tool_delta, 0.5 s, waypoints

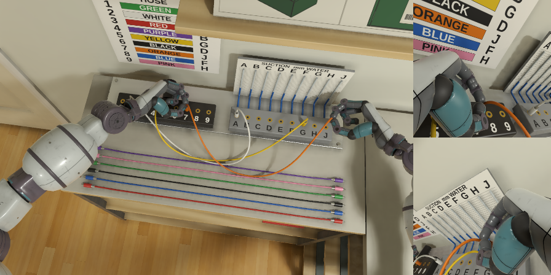R 357 955 409, -91 39 14, 15 0 99, 0, tips 22 49 134, 28 66 136, 9 56 78. L -72 1022 488, 82 56 -12, -14 0 -99, 0, tips 22 -48 134, 28 -65 136, 8 -54 88. Base. Camera 1094, -1 94 35, 100 1 0

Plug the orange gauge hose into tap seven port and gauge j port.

R500501500500500500500t503512493i502490494m500500499 L502500499500500500501t503500498i500499498m500500502 B500500500
